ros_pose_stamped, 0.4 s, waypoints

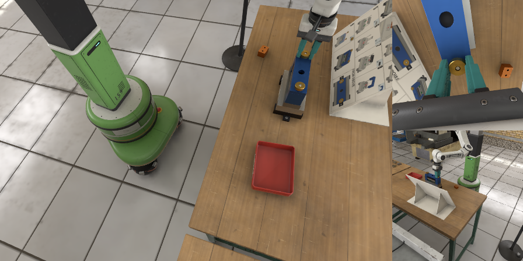R 825 171 982, 0 0 -100, -100 -9 0, 28. Base. Camera 796 -507 1561, -27 40 -87, 90 43 -8
pose: {position: {x: 0.8248, y: 0.1706, z: 0.9823}, orientation: {x: -0.737, y: 0.676, z: 0.001, w: 0.000}}
gripper: {position: 0.0280}
base: {forward: 0.0000, left: 0.0000, turn_left: 0.000}

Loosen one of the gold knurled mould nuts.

pose: {position: {x: 0.8259, y: 0.1716, z: 0.9820}, orientation: {x: -0.918, y: 0.397, z: -0.003, w: 0.004}}
gripper: {position: 0.0430}
base: {forward: 0.0000, left: 0.0001, turn_left: 0.001}
